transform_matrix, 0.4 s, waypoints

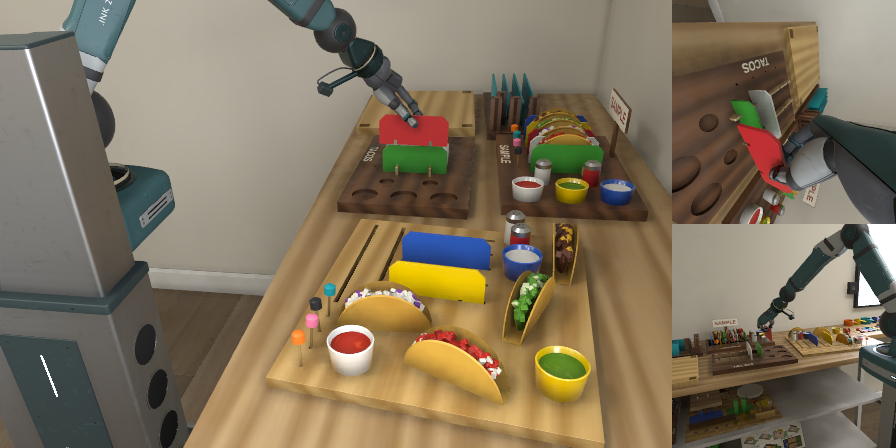R 376 -507 152, -23 -63 -74, 97 -14 -19, 0, tips 16 38 125, 21 53 122, 5 52 121. Base. Camera -702 -581 495, 86 19 -46, 19 -98 -6
matrix: -0.016 0.972 -0.234 0.376 0.765 -0.139 -0.629 -0.507 -0.644 -0.189 -0.741 0.152; gripper: 0.000; thumb: 0.016 0.038 0.125; index: 0.021 0.053 0.122; middle: 0.005 0.052 0.121
base: 0.000 0.000 0.000

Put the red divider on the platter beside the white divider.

matrix: -0.016 0.972 -0.235 0.375 0.764 -0.140 -0.630 -0.507 -0.645 -0.189 -0.740 0.152; thumb: 0.016 0.054 0.119; index: 0.021 0.045 0.118; middle: 0.005 0.047 0.118
base: 0.099 0.000 -0.003
